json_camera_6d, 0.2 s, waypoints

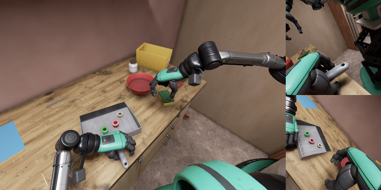R 79 0 520, -6 71 70, -91 -33 26, 48, tips 15 15 124, 24 78 125, 6 78 125, -10 40 66, -21 39 60. L -63 233 494, 31 71 63, -87 48 -11, 25, tips 12 -23 122, 21 -61 123, 4 -66 125, -12 -67 122, -29 -74 110. Camera 539, 6 -71 -70
{"right": {"position": [0.079, 0.000, 0.520], "rotation": [-0.414, 0.625, -0.661, -0.908, -0.330, 0.257], "gripper": 0.048, "thumb": [0.015, 0.015, 0.124], "index": [0.024, 0.078, 0.125], "middle": [0.006, 0.078, 0.125], "ring": [-0.010, 0.040, 0.066], "little": [-0.021, 0.039, 0.060]}, "left": {"position": [-0.063, 0.233, 0.494], "rotation": [0.380, 0.517, -0.767, -0.872, 0.477, -0.111], "gripper": 0.025, "thumb": [0.012, -0.023, 0.122], "index": [0.021, -0.061, 0.123], "middle": [0.004, -0.066, 0.125], "ring": [-0.012, -0.067, 0.122], "little": [-0.029, -0.074, 0.110]}}

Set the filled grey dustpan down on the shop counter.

{"right": {"position": [0.079, 0.000, 0.520], "rotation": [-0.414, 0.625, -0.661, -0.908, -0.330, 0.257], "gripper": 0.047, "thumb": [0.015, 0.016, 0.124], "index": [0.023, 0.078, 0.125], "middle": [0.006, 0.077, 0.125], "ring": [-0.010, 0.040, 0.066], "little": [-0.021, 0.040, 0.059]}, "left": {"position": [-0.063, 0.232, 0.493], "rotation": [0.379, 0.521, -0.765, -0.870, 0.481, -0.103], "gripper": 0.053, "thumb": [0.015, -0.010, 0.124], "index": [0.021, -0.083, 0.125], "middle": [0.004, -0.081, 0.125], "ring": [-0.012, -0.078, 0.122], "little": [-0.027, -0.083, 0.110]}}
